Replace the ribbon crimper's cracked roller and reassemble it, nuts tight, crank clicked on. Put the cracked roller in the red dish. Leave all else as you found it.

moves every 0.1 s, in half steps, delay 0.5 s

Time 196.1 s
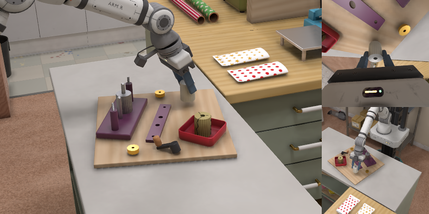C528 R512656582532593518451500587040e417565531

R413476453501472502500
R413490451500472500500
R416498454500472500500
R432506462500476500500
R454514473500482500500
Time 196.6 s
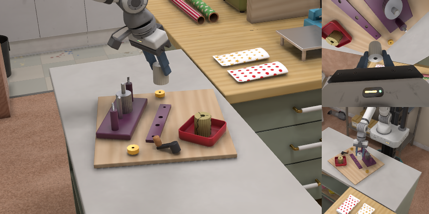C528 R494638572526594523433500574040e399551520

R476524488
R493526496500498500500
R500518500
hold
hold
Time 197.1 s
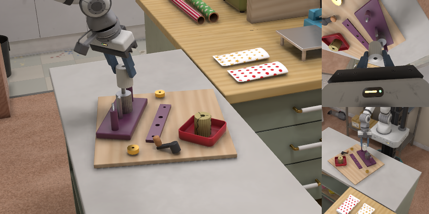C528 R472635560520593530417500555040e381542509

hold
R500502500
R500508500
R499514498
R499520498
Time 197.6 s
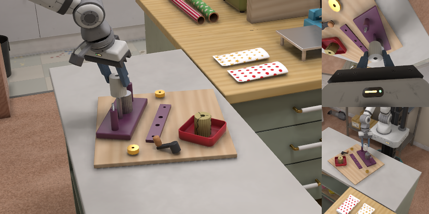C528 R469639559519593531415500552040e380542509

R500528500
R501536502
R500542500
R500544500
R500542500
R500536500
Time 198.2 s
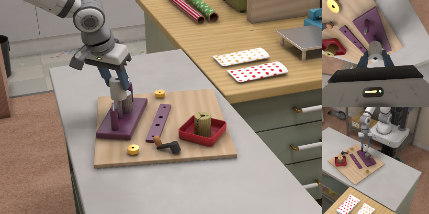C528 R468642558519593531415500552040e381543509

R500524500
R500514500
hold
hold
R500502500500500500512
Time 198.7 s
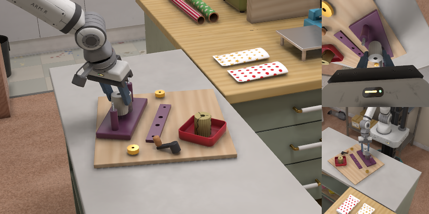C528 R469653558519593531415500552040e387544511

hold
hold
hold
hold
hold
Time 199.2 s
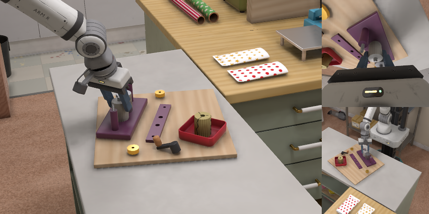C528 R469657558519593531415500552040e389545512

R500484500
R500466500
R500448500498498501500
R504440501496496501493
R520456499490490503500
R538480496483484505500
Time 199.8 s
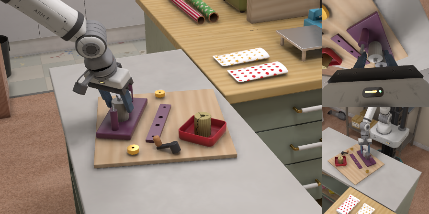C528 R469657558519593531415500552052e389545512

R555500496477480506500
R561510496475478507500
R563528496473476509500
R563546496474476511500
R557564497478478510500
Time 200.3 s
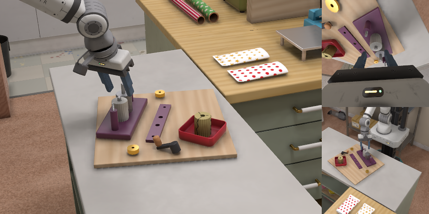C528 R470645558517594528413501548052e385544511

R545572498484480508500
R524562498489488505500
R510542499
R500518500
hold
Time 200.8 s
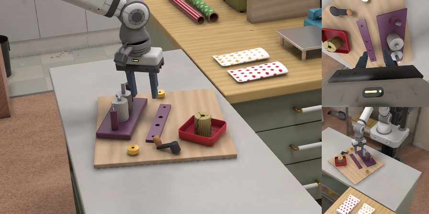C528 R487651557504600508404502528045e405553519

hold
hold
R500500500500498500500
R500502500
R500508500
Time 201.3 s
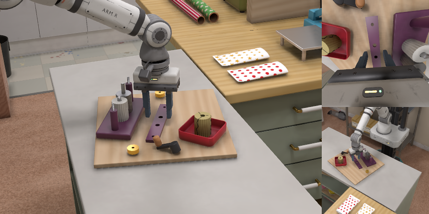C528 R493664557500600500402500519045e416562524

R500516500
R500522500
R500520500
R500512500
hold
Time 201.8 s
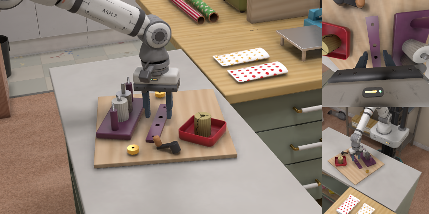C528 R493665557500600500402500518045e416562524

hold
R500500500500500500480
hold
hold
hold
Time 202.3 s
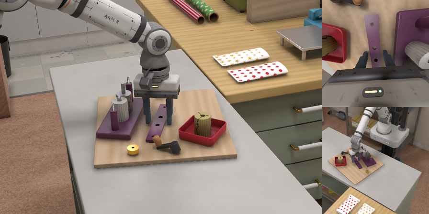C528 R493669557500600500402500518045e418564525

hold
hold
R499498498502500499492
hold
R500498500500500500500
hold
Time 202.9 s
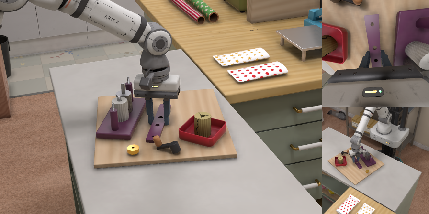C528 R493669557500600500402500518031e418564525

R498500501
hold
R500496500
R500484500
R498470501
R492446500
